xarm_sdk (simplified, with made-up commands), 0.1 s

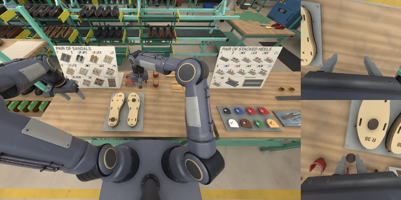R 530 74 81, 0 0 -100, -26 97 0, 25. L 382 440 147, 0 0 -100, -5 100 0, 76. Base. Head 0 56. Camera 44 2 627, 56 0 -83, 0 -100 0
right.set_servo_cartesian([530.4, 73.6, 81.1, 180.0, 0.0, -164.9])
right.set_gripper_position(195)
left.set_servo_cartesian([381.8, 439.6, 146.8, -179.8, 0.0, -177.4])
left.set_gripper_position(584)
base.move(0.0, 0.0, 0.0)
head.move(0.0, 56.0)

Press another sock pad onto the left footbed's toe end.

right.set_servo_cartesian([501.9, 118.2, 81.5, 179.7, -0.1, -164.9])
right.set_gripper_position(2)
left.set_servo_cartesian([381.8, 439.5, 146.8, -179.9, 0.1, -177.4])
base.move(0.2, -0.3, 0.0)
